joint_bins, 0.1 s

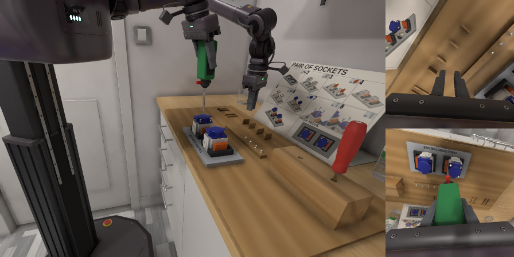R joints 114 6 -96 102 -70 6 145, 433 115 265, 25 23 -94, -69 72 -1, 42. L joints 103 30 -125 69 -67 20 -77, 596 258 106, 0 0 -100, -45 -89 0, 17. Torso joints 838. Base. Camera 512 -476 317, -17 90 -41, 98 21 5

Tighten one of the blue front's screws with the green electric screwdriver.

127 128 128 128 129 128 127 74 128 128 128 128 128 128 128 39 128 128 128 128
